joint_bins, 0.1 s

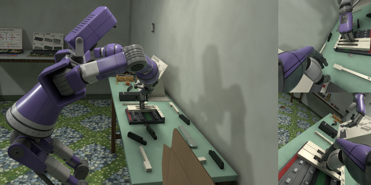R joints 147 12 -132 95 -27 26 126, 482 72 883, 0 -1 -100, 1 100 -1, 0, tips 15 42 124, 23 51 125, 7 51 125, -10 41 62. L joints 130 80 -91 108 102 -61 -13, 498 305 972, 0 0 -100, -77 64 0, 27, tips 15 -26 124, 24 -68 125, 6 -68 125, -10 -40 66. Torso joints 353. Base. Camera 192 -1229 1415, 19 93 -32, 98 -18 5

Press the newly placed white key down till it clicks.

126 129 129 128 124 128 130 0 128 131 127 128 126 128 127 126 127 128 128 128 128 128 128 128 128 128 128 72 128 128 128 128 128 128 128 128 128 128 128 128 128 128 128 128
